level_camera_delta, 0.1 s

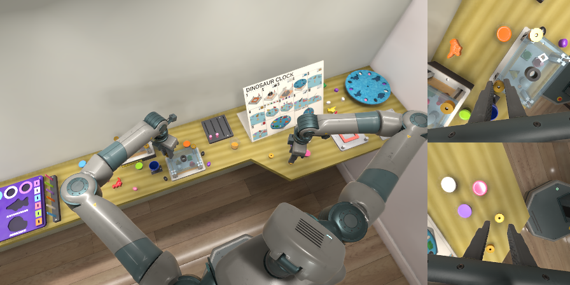R 316 1112 515, 0 100 0, -22 0 -98, 38. L -238 1107 529, 0 100 0, 88 0 -47, 23. Base. Camera 2041, -3 88 47, 100 3 0

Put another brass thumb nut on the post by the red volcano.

R500500500 L500500499500488500477 B500500500
